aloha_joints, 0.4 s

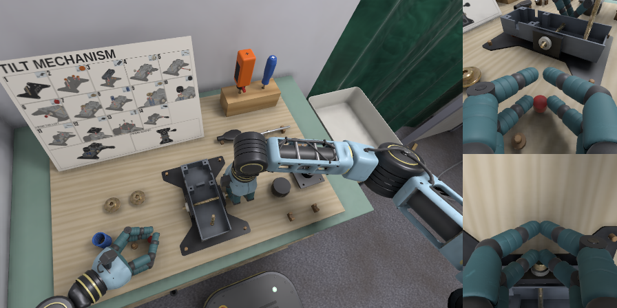R joints 69 11 -80 86 69 -94 -107, 447 24 47, 0 0 -100, -100 0 0, 0, tips 19 -6 131, 19 7 130, -19 5 131, -19 -8 131. L joints -27 33 23 112 103 -70 13, 398 267 52, 46 -80 -37, -87 -50 0, 4, tips 19 11 129, 19 -9 128, -19 -14 130, -19 16 130. Torso joints 639. Base. Camera 253 182 692, 42 -25 -87, -33 -94 11
[-0.465, 0.571, 0.404, 1.956, 1.801, -1.213, 0.234, 0.03, 0.019, 0.011, 0.129, 0.019, -0.009, 0.128, -0.019, -0.014, 0.130, -0.019, 0.016, 0.130, 1.207, 0.183, -1.390, 1.497, 1.204, -1.649, -1.876, 0.00, 0.019, -0.006, 0.131, 0.019, 0.007, 0.130, -0.019, 0.005, 0.131, -0.019, -0.008, 0.131, 0.639, 0.000, 0.000, 0.000]

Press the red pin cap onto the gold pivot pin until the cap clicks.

[-0.471, 0.580, 0.422, 1.984, 1.807, -1.218, 0.264, 0.01, 0.019, 0.010, 0.129, 0.019, -0.008, 0.128, -0.019, -0.008, 0.128, -0.019, 0.009, 0.128, 1.207, 0.183, -1.390, 1.496, 1.204, -1.649, -1.876, 0.00, 0.019, -0.005, 0.129, 0.019, 0.003, 0.129, -0.019, 0.001, 0.129, -0.019, -0.005, 0.129, 0.639, 0.000, 0.000, 0.000]
